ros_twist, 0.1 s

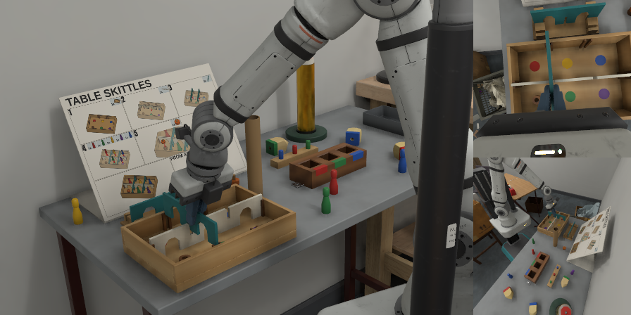R 407 321 92, 36 10 -93, 28 -96 0, 5. Camera -613 614 641, 87 -33 -38, -37 -93 -5

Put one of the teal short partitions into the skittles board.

twist: {linear: {x: -0.005, y: 0.001, z: -0.084}, angular: {x: 0.00, y: 0.00, z: 0.00}}
gripper: {position: 0.000}
